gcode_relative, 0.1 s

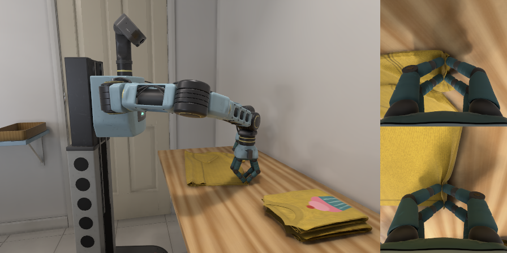R 520 -172 794, -3 0 -100, 100 1 -3, 0, tips 18 -10 127, 19 5 125, -19 9 126, -19 -8 126. L 590 109 793, -3 1 -100, 83 -55 -3, 1, tips 19 10 127, 19 -6 126, -19 -8 126, -19 9 126. Base. Camera 282 -1017 1140, 4 98 -17, 100 -4 0

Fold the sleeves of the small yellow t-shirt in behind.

T1 G91 G1 X-1.5 Y-0.1 Z0.3 A0.0 B0.0 C0.0 S6.4
T1 M100 (thumb) 0.0 -11.8 5.0
T1 M100 (index) 0.0 19.3 8.0
T1 M100 (middle) 0.0 19.2 7.7
T1 M100 (ring) 0.0 -19.8 7.7
T2 G91 G1 X-0.8 Y0.9 Z0.3 A0.0 B0.0 C0.0 S8.5
T2 M100 (thumb) 0.0 10.8 4.0
T2 M100 (index) 0.0 -16.3 6.0
T2 M100 (middle) 0.0 -16.8 6.8
T2 M100 (ring) 0.0 16.4 6.8
